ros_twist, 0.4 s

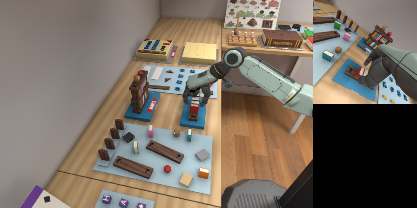R 493 -213 93, 2 -1 -100, 99 -16 2, 28, tips 20 24 148, 19 89 150, 8 52 89, -13 49 80. Camera 582 487 690, 9 -75 -66, -100 -9 -3

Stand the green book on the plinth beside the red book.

twist: {linear: {x: 0.099, y: 0.091, z: 0.028}, angular: {x: -0.13, y: 0.05, z: 0.80}}
gripper: {position: 0.028}
thumb: {thumb_x: 0.000, thumb_y: 0.000, thumb_z: 0.000}
index: {index_x: 0.000, index_y: 0.000, index_z: 0.000}
middle: {middle_x: 0.000, middle_y: 0.000, middle_z: 0.000}
ring: {ring_x: 0.000, ring_y: 0.000, ring_z: 0.000}
